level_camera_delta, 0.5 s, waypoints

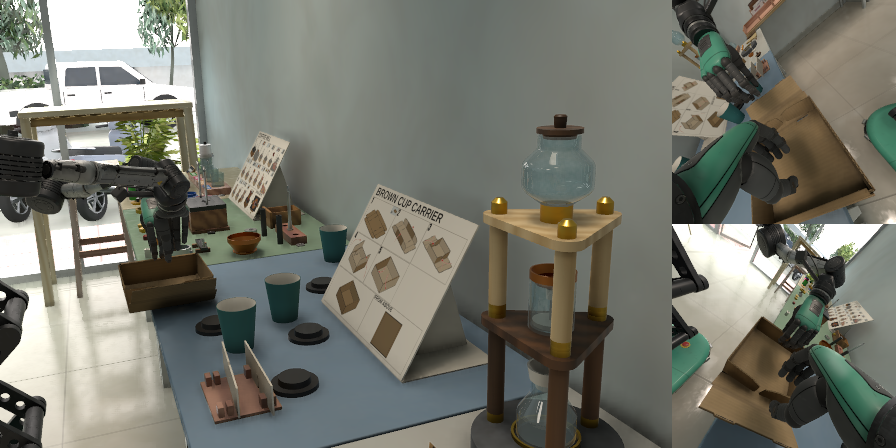R -392 412 1393, -3 100 9, -33 -9 94, 37, tips 15 21 125, 21 72 126, 4 73 125, -12 73 122, -28 75 109. L -468 459 1558, -1 100 2, -45 -2 89, 34, tips 15 -22 124, 21 -72 125, 4 -71 125, -12 -72 122, -27 -74 110. Base. Camera 557, -1 25 97, 100 4 0

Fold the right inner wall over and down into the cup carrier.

R543513401509494503499t500500500i500500500m500500500l500500500 L500500501500500500499t500500500i500500500m500500500l500500500 B500500500
